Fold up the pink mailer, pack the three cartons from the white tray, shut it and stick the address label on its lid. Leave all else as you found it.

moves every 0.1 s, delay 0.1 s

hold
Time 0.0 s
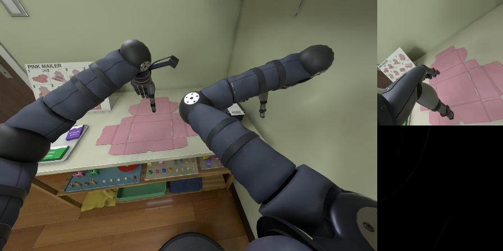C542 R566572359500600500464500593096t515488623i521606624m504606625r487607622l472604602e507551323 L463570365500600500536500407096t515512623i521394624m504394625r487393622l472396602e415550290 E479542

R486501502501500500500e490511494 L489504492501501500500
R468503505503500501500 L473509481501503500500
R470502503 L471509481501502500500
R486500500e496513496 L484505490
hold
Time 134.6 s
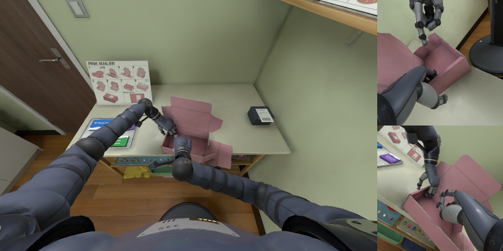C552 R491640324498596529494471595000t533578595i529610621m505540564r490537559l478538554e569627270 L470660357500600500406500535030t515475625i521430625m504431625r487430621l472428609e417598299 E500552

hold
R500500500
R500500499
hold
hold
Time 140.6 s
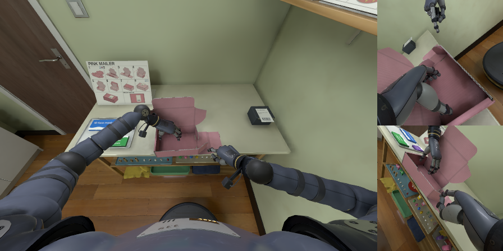C552 R537643309493599512452486587000t533578595i529610621m505540564r490537559l478538554e628592254 L475653346500600500400500502088t515505625i521402625m504402626r487401621l473404607e404602288 E500552

R502501500500499499500 L528504469500491500500e495508487
R502501499 L530504465500491500500
R502500498 L524503469500494499500
L514502476500500499500
R501501500 L504501483500504500500
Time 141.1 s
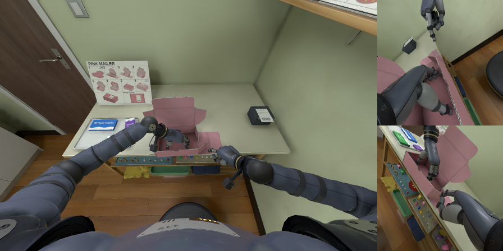C552 R538644309493599512451486586000t533578595i529610621m505540564r490537559l478538554e629592254 L487655332500600500401500490088t515505625i521402625m504402626r487401621l473404607e402606282 E500552

R501501500 L499500486500506500500
R502501499500499500500 L497500489500506500500
R502501498 L488501510
R502501499 L478501534499502500500
R501501500 L474501546
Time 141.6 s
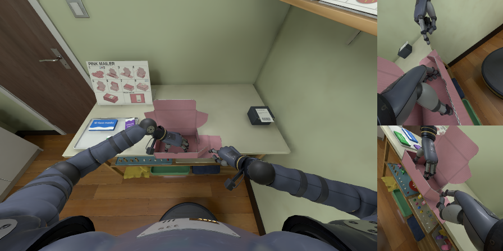C552 R539644309493599512450486586000t533578595i529610621m505540564r490537559l478538554e629591253 L484655331499600501400499498088t515505625i521402625m504402626r487401621l473404607e401605281 E500552

R501501500 L475502543500501500500
L484501526
hold
hold
hold
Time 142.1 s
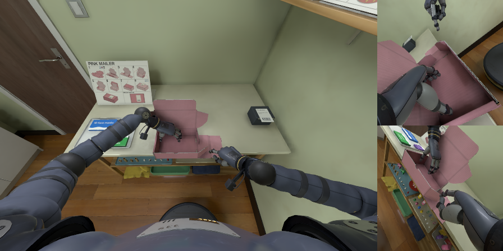C552 R539644308493599512450486586000t533578595i529610621m505540564r490537559l478538554e630590252 L476655345500600500400500499088t515505625i521402625m504402626r487401621l473404607e403602287 E500552

hold
hold
L499501500
hold
L500500500
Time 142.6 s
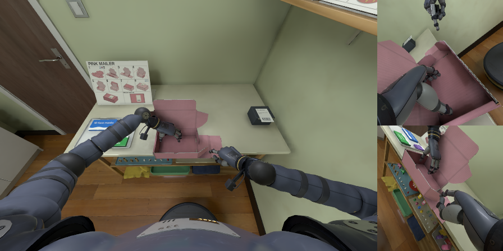C552 R539644308493599512450486586000t533578595i529610621m505540564r490537559l478538554e630590252 L476656345500600500400500499088t515505625i521402625m504402626r487401621l473404607e403602287 E500552

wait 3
Re497509490
Re495516482
Re492519478
Re490520478
Re488521477
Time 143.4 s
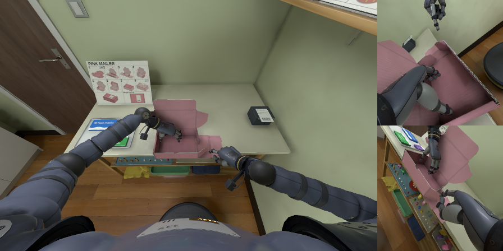C552 R539644308493599512450486586000t533578595i529610621m505540564r490537559l478538554e628596246 L476656345500600500400500499088t515505625i521402625m504402626r487401621l473404607e403602287 E500552

Re485523476
Re482524475
Re479524475
Re475524474
Re472524475
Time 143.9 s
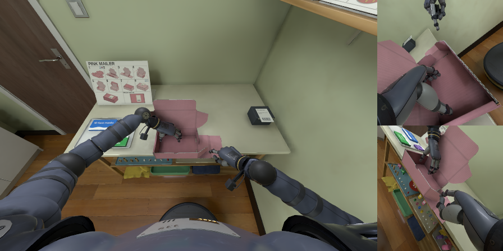C552 R539644308493599512450486586000t533578595i529610621m505540564r490537559l478538554e619608233 L476656345500600500400500499088t515505625i521402625m504402626r487401621l473404607e403602287 E500552

Re479517482
R500500500
hold
hold
hold
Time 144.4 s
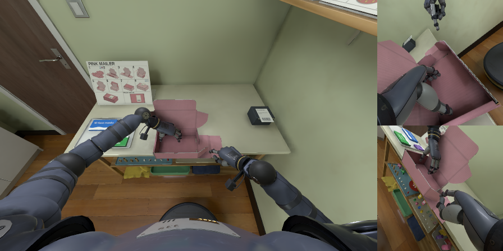C552 R539644308493599512450486586000t533578595i529610621m505540564r490537559l478538554e610615226 L476656345500600500400500499088t515505625i521402625m504402626r487401621l473404607e403602287 E500552

R500504504499497499500 L500507501500499500500
R500507508498494499500 L500513502500498500500
R501508511498494499500 L500516502500498500500
R501508511498494498500 L501516502500498500500
R501508510498494498500 L501517500
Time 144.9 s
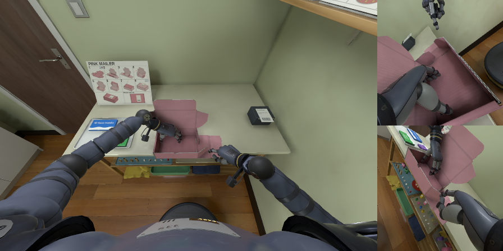C552 R540647311494599509445489582000t533578595i529610621m505540564r490537559l478538554e612614231 L476660346500600500400500497088t515505625i521402625m504402626r487401621l473404607e405604286 E500552

R501508510498494498500 L500517500t500503500i500496501m500496500r500496500l499495497
R501509510497494499500 L499512500
R501509511497494499500 L498511499t500503500m499494501
R501509512498494498500 Lm499493501
R501509512498494498500 Lt500503499m499492501
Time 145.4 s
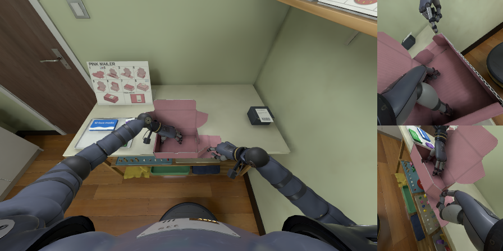C552 R540652317497600504435494576000t533578595i529610621m505540564r490537559l478538554e613613241 L476664347501600501400502496091t515506625i521398625m504403624r487398621l473403606e406606286 E500552

R501509512497494498500 Lm499491501
R500508513498494499500 Lt500504499m499490501
R497506517499492499500 Lm499489501
R493505521499489499500 Lm498489501
R488505524499487500500 Lm498488500
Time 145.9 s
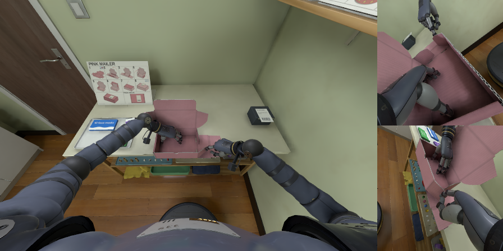C552 R540656324500600501426499567000t533578595i529610621m505540564r490537559l478538554e613613250 L476664347502600502400502496093t515508624i521398625m505402625r487398621l473402606e406606286 E500552

R484505524499486500500 Lm498488500
R480506521500484500500i500500501 Lm498487500
R477507517500484500500
R475508511500485500500i500501500 Lm498488500
R474508505500487500500
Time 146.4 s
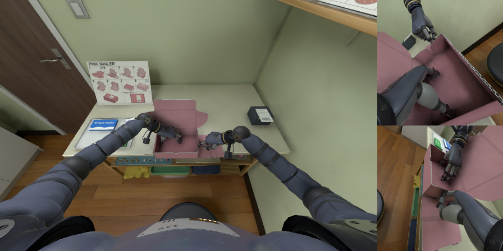C552 R531659334500600500410500544000t533578595i529609622m505540564r490537559l478538554e604614266 L476664347502600502400502496095t515508624i521398625m504399625r487398621l473402606e406606286 E500552

R476508497500491500500i500502499
R479507491500495500500
R483506487 Lm499495500
R486505487 Lm499496501
R492503492i501501499 Lm499497501
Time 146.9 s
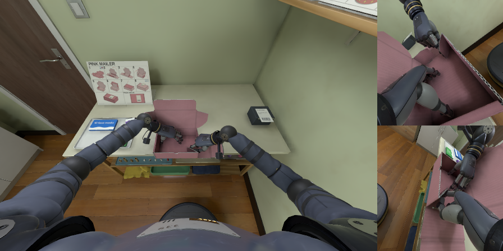C552 R519663331501600501404500530000t533578595i528610622m505540564r490537559l478538554e597617270 L476664347502600501400502496096t515509624i521398625m503393625r487398621l473402606e406606286 E500552

Ri501500500 Lm499498501
Ri500499500 Lt500501500m499498501
Lm499499501
Rt501501499 Lm499499501
R501501501 Lt500496501i500502501m500499500
R506501506 Lt500491502i500504501m500502500
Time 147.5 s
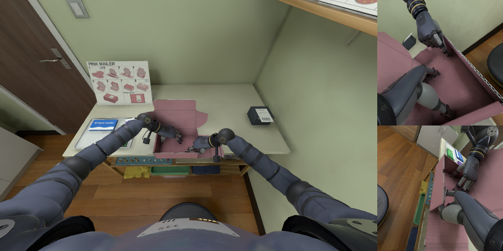C552 R516663329500600500405500530000t532578595i529610621m505540564r490537559l478538554e596618269 L476664347502600502400502496096t515509624i521398625m504394625r487398621l473402605e406606286 E500552

R512499512t501501499 Lt500488503i500506502m500503501
R516498515 Lt500489502i500504501
R517499514 Lt500491502i500503501
R518500511 Lt500491502
R520501509t500499501
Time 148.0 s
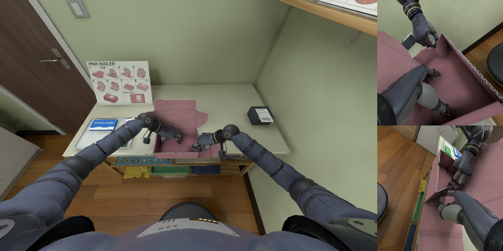C552 R524662335500600500405500530000t533579594i529610621m505540564r490537559l478538554e599616271 L476664347502600501400502496095t515507625i521401626m504394625r487398621l472402605e406606286 E500552

R521501505 Lt500490502i500503501m500504501
R521500502 Lt500487502i500505501m500505501
R520501498500500501500 Lt500485502
R521501494500500503500 Lt500486503
R526502486502501510500e523496468 Lt500489502i500503500
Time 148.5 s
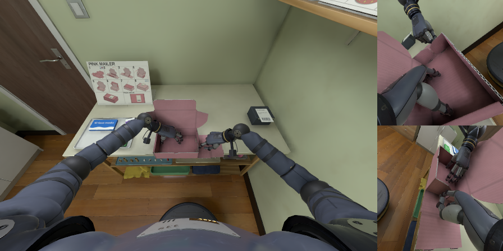C552 R535662335499600501405499530000t533578595i529610621m505540564r490537559l478538554e605613268 L476664347501600501400501496093t515506625i521402626m504394624r487398621l472401605e406606286 E500552

R532502480505502517500e528494453 Lt500493501i500502500m500504501
R530503479507503521500 Lt500494501i500501500
R523505481508504522500 Lt500495501m500503501
R517507484508504521500 Lt500497501i500499500
R513508485508504521500 Lt500498501
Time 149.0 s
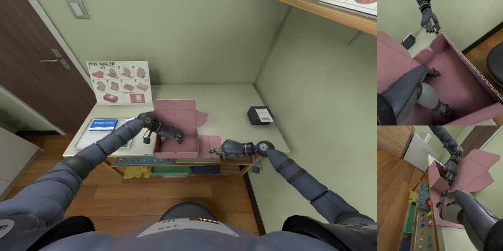C552 R547663325466593513412464532000t533578595i529610621m505540564r490537559l478538554e616610246 L476664347501600501400501496093t515506625i521401626m504394624r487398621l472401605e406606286 E500552

R511509486508503521500 Lt500499500i500499500m500502501
R509509486507503520500
R505506492504502512500
R501503498502501504500
hold
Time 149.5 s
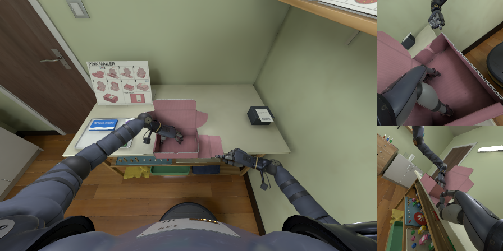C552 R552665319441577526429436530000t533578595i529610621m505540564r490537559l478538554e608617231 L476664347501600501400501496094t515507624i521401626m504394624r487398621l472401605e406606286 E500552

R499501501499500500500 Lt500499500i500498499
R500501501
hold
Rt499494508i499500501m500499504r500500501
Rt497472524i496499502m500499522r500496510l501498503 Li500499500m500502501
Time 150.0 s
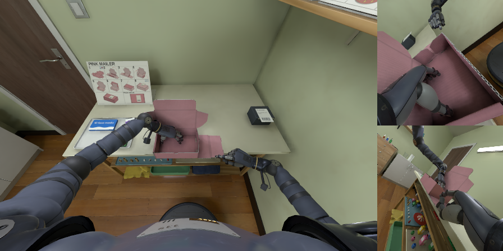C552 R552666319441577526430436530000t533578595i529610621m505540564r490537559l478538554e608617230 L476664347501600501400501496095t515508624i521400625m504395624r487398621l472401605e406606286 E500552

Rt491445530i494497502m499526552r499510545l501498527
Rt487430521i494496502m499559554r496540560l498521550
Rt487446507m499557533r498568546l491558545
Rt490464497l493566518
Rt495481496m500518500l498539498
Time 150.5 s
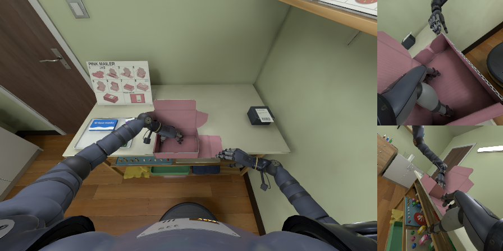C552 R552666319441577526430436530084t519501627i521607624m504594626r487587624l473576611e608617230 L476664347501600501400501496096t515508624i521399626m504395624r487398621l472401605e406606286 E500552

Rr500512497l501512495
Rr500507498l500507496
R499502500500501501500t499505501i500496501m500496499r500499499l500497501 Lt500499500
R498511495503504506500t499509501i500488501m500488499r500490500
R498521488506507511500t500508501i500492501r500494500
